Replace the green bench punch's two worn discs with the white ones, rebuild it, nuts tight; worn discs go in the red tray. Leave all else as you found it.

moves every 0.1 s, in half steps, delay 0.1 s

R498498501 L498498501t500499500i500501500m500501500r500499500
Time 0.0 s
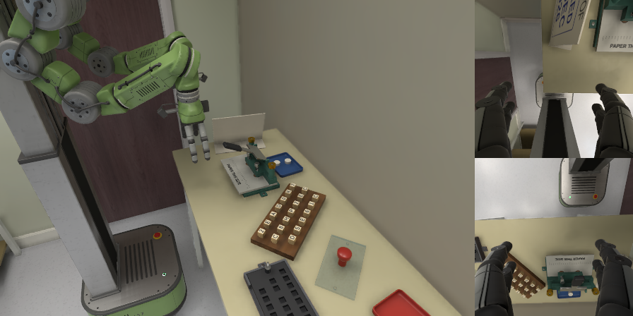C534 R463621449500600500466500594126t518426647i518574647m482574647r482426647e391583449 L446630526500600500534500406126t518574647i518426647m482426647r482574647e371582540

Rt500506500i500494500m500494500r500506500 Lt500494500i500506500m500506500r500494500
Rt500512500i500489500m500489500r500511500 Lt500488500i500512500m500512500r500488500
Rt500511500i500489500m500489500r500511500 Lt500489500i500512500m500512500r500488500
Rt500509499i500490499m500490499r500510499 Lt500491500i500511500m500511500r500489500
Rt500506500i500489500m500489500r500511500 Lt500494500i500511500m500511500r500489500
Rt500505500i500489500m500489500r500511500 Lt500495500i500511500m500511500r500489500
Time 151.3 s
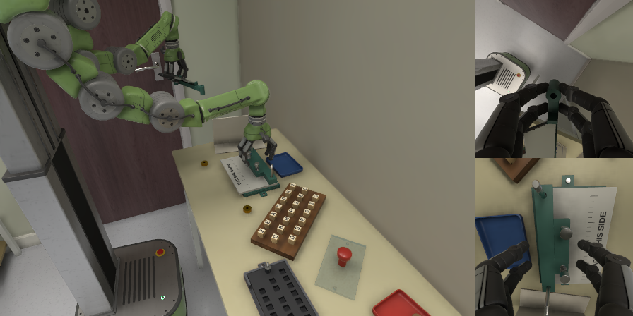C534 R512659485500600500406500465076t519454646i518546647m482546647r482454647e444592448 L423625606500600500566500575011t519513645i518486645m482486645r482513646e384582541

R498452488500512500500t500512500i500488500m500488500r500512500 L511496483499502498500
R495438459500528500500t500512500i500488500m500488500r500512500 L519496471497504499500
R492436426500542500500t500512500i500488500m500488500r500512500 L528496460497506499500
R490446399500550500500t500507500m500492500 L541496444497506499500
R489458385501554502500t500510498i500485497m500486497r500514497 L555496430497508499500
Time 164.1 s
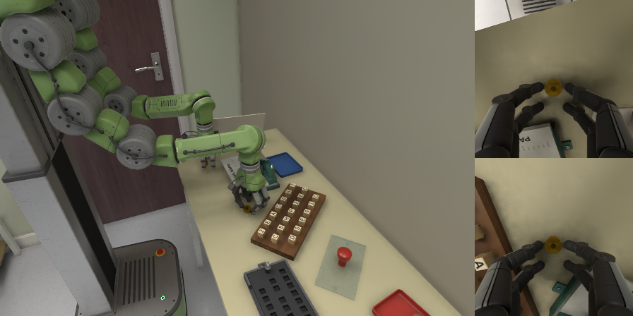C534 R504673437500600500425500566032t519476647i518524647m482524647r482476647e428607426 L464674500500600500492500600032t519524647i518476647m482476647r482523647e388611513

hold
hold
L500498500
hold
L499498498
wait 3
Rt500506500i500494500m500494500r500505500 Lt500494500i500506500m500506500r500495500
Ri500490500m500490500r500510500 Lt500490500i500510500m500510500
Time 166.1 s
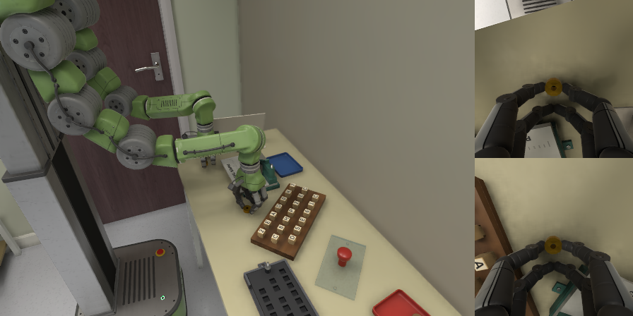C534 R504673437500600500425500566020t519481646i518518647m482506643r482494643e428607425 L465674500500600500492500600021t518518647i518481647m482495642r482507642e388611513

hold
R497488499 L498486501
R497476499 L498472501
R498458501 L498450501
R499442503 L499432503500496500500
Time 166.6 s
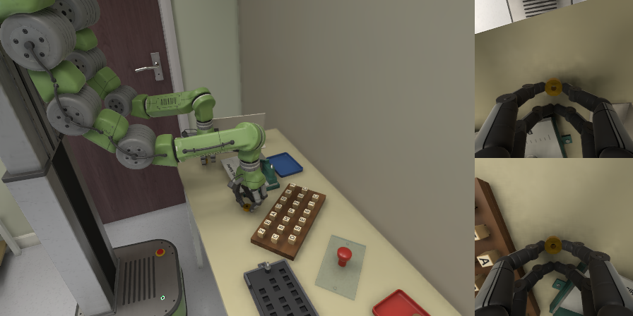C534 R504670437500600500425500566020t519481646i518518647m482506643r482494643e428607425 L465670500500600500492500600021t518518647i518481647m482495642r482507642e388611513

R502428506 L512418504500472500500
R507422512 L531414510501446502500
R523428534 L562424517501420502500
R541438557 L588438525500404500500
R553448572 L603448530500398500500
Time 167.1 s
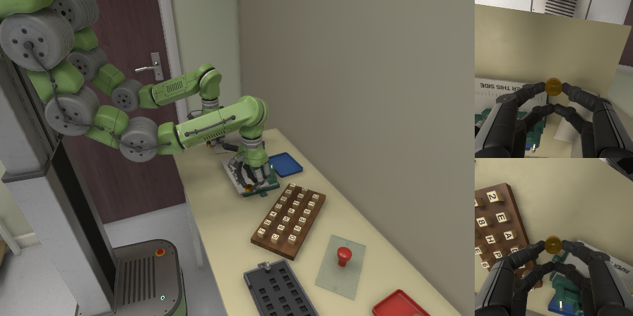C534 R509650444500600500425500566020t519481646i518518647m482506643r482494643e434600429 L477648503500600500441500580021t518518647i518481647m482495642r482507642e403604512

R555460580 L608456532500396500500i499518493
R556468582 L606462531500398500500i499518493
R551474575 L599472529499404498500i499518493
R540488562 L575494523501420497500i498518493
R528502545 L548518514501438497500i498518493
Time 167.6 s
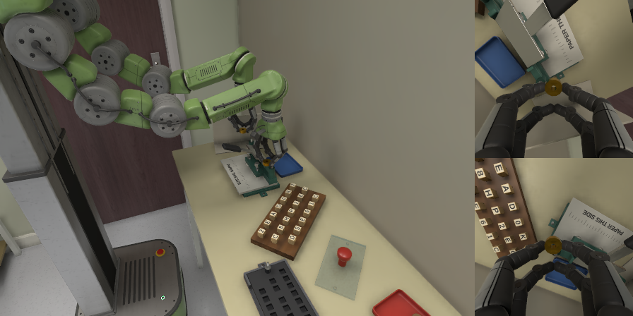C534 R523644462499600500425500566020t519481646i518518647m482506643r482494643e448590437 L502640511499600500401499511021t518518647i518481647m482495642r482507642e425593513

R514510527 L522528507499464496500i498518493
R506512511 L505524502499486496500i498518493
R500512504 L496520500i498518493
R497510503 L495516498i498518494
Li498518494
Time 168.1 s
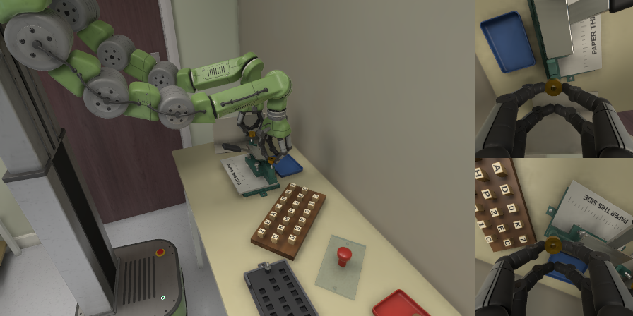C534 R526647468500600500425500566020t519481646i518518647m482506643r482494643e453586442 L507647512499600500401499488021t518518647i518481647m482495642r482507642e430591514

R497502499 L498502501i498518493
Li498519493
Li498519493
L496498500i498519493
Li498519493
Li498519493
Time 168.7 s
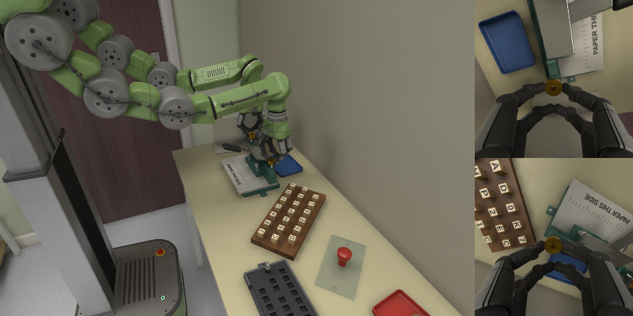C534 R526648468500600500425500566020t519481646i518518647m482506643r482494643e453586441 L507648512500600500401500489021t518518647i518481647m482495642r482507642e430591514

Li497519493
R497500499 L496500501i497519493
R496504500 L494504502i497519493
R496506500 L494506500t501487495i497519493
R496506500 L494506500i497518493
R497506499 L496508500i497519493
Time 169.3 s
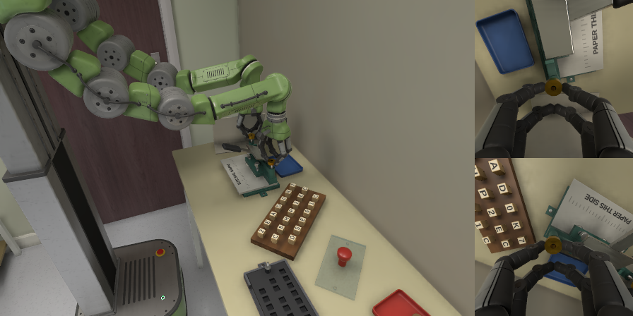C534 R526649467500600500425500566020t519481646i518518647m482506643r482494643e453587441 L507649512500600500401500489021t519518647i518481647m482495642r482507642e429592514

R497508499 L498508501i497519493
R496512501 L498508501i497518493
R498510501 L498508501i497518493
R496506500 L496506500i497519493
Li497518493
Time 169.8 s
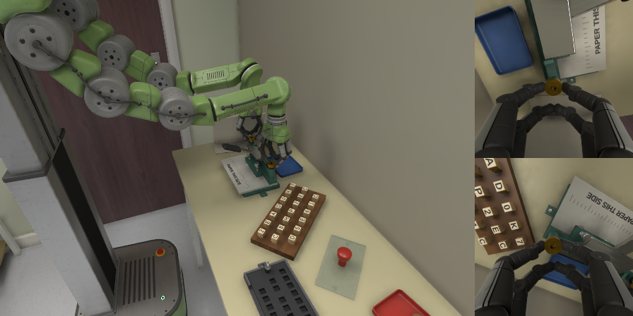C534 R527652468500600500425500566020t518481646i518518647m482506643r482494643e453587442 L507652512500600500401500489021t519518647i518481647m482495642r482507642e429592514

Li497518493
Li497518493
Li497518493
R498500494500522500500 L500500500500516500500i497518493
R501500491500560500500 L508500499500544500500i497518493
R504500488500588500500 L512498498500564500500i497518494
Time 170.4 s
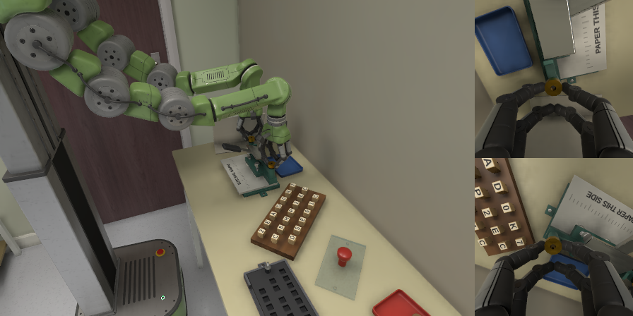C534 R527651467500600500433500574020t518481646i518517647m482506643r482494643e453587441 L507652512500600500400500497021t519518647i518481646m482495642r482507642e430591514

R503500484500598500500 L512498498502570499500i497518494
R500500483500600500500 L511498496502570499500i497517494
R496500484500598500500 L509498495499570498500i497517494
R494500483500598500500 L508498493499572498500i497517494
R490500485500600500500 L507498491500572500500i497517494
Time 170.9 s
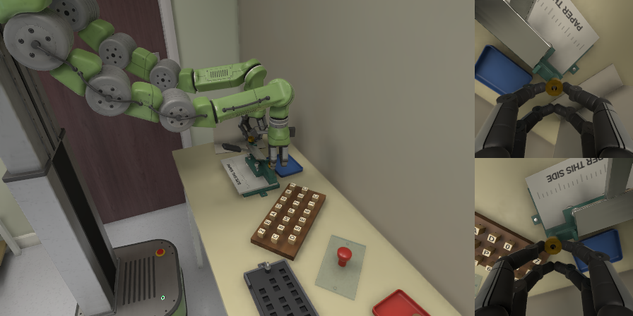C534 R528652464500600500505500600020t518481646i518517647m482506643r482494643e454588440 L510652512500600500415500552021t519518647i518482646m482495642r482507642e432589514

R488500485500600500500 L505498490500572500500i497517494
R484500487500600500500 L505498490499570498500i498517494
R483500489500598500500 L502498489499570498500i498517494
R482500492500598500500 L500498487500570500500i498517494
R481500494501598502500 L500498487500572500500i498517494
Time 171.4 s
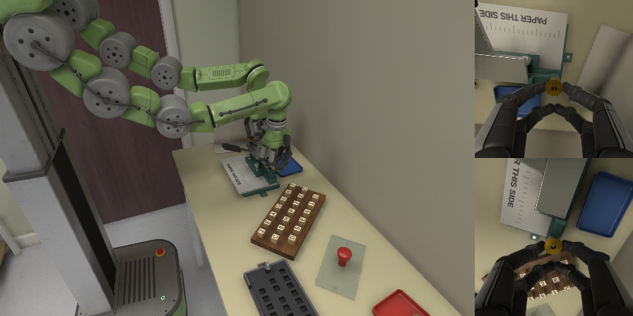C534 R526652460500600500586500551020t518482646i518518647m482506643r482494643e451592438 L512652509500600500470500595021t519518647i518481646m482495642r482507642e435585513

R480500497501598502500 L498500488499572498500i498517494
R483500500500578500500 L496498491499556498500i498517494
R489500500500540500500 L496498495i498517494
L496500500500506500500i498517494
Li498517494
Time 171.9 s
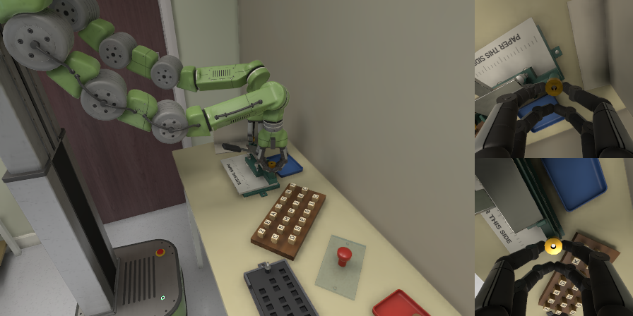C534 R523652460500600500600500490020t518482646i518518647m482506643r482494643e449594437 L512652507500600500515500599021t519518647i518481646m482495642r482507642e435585512

Li498517494
Rt500506498i500490497m500497499r500503499 Lt500493498i499509498m500503499r500497499
Rt499500500i500499500m500499500r500501500 Lt501500500i500501500m500501500r500499500
R496500501500498500500t500499500i500501500m500501500r500499500 L496500501500498500500t500501500i500499500m500499500r500501500
R496500501500496500500t500498500i500501500m500502500r500498500 L496500501500496500500t500501500i500499500m500498500r500502500
R498500501500492500500t501498500i500501500m500502500r500498500 L496500501500492500500t500502500i500498500m500498500r500502500
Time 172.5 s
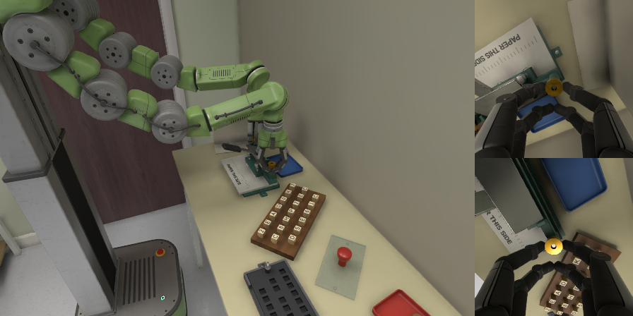C534 R523652460500600501600500492024t518480647i518520647m482507643r482492643e449594437 L512652507499600500514500599025t519520647i518480647m482493643r482508643e435585512

R498498501500490500500t500498500i500501500m500502500r500498500 L498498501500490500500m500498500r500502500
R503490501500466500500t500500499 L497490503499482498500
R508478504499428498500t500501500 L496478506501470497500i500501499m500497500r500503500
R511474507499400498500i500499499 L494476507502462499500t499499500m500496501r500504501
R510484509500390500500t500501500 L491484505500458500500m500492502r500506502
